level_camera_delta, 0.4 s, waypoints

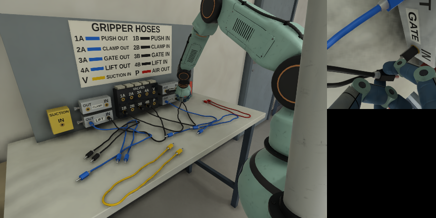R 115 361 1026, 4 84 55, 31 -53 79, 21, tips 0 28 100, 14 3 143, -13 5 143. Base. Camera 413, 0 37 93, 100 1 0

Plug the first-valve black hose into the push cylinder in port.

R508462502500500500486t500500500i484500492m513497493 B500500500
